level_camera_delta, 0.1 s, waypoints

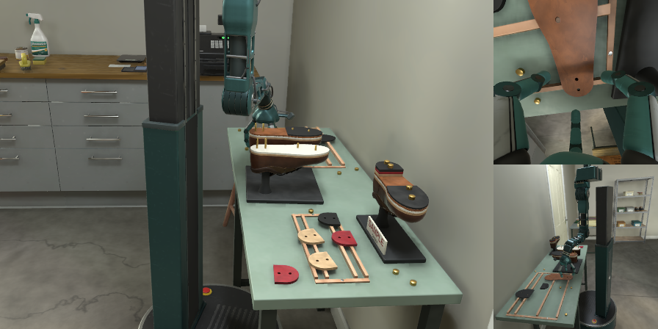R 83 595 1620, -3 100 -1, -56 -2 -83, 90, tips 0 -53 153, 46 27 153, -46 27 153. Base. Camera 657, 1 39 92, 100 -3 0

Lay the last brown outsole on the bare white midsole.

R498529500500501500501i500500500m499500500 B500500500
